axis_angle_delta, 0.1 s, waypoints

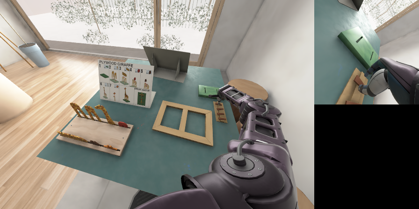R 424 -672 839, -18 -20 -96, 72 -69 1, 13, tips 12 21 105, 13 58 105, 5 36 62, -8 34 55, -18 33 50. Base. Head -24 48. Camera 122 -36 1408, 61 -27 -75, -41 -91 0

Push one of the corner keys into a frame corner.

position: 0.8 0.8 -1.0; rotation: 0.38 -0.10 -0.92 0.5; gripper: 1.3; thumb: 0.0 0.0 0.0; index: -0.1 0.0 0.0; middle: 0.0 0.0 -0.1; ring: 0.0 0.0 0.0; little: 0.0 0.0 0.0
base: 0.0 -0.1 0.0
head: 0.2 0.0
